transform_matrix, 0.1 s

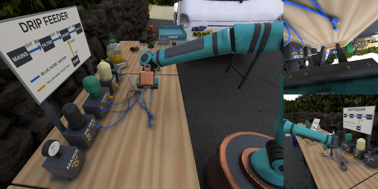R 758 -172 876, 9 82 -57, -99 11 0, 30. Camera 760 292 1308, 3 -77 -64, -100 -1 -4
matrix: -0.062 -0.994 0.093 0.758 -0.568 0.111 0.815 -0.172 -0.821 -0.002 -0.571 0.876; gripper: 0.030

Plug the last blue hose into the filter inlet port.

matrix: 0.042 -0.997 -0.058 0.746 -0.569 -0.071 0.819 -0.137 -0.821 -0.002 -0.571 0.856
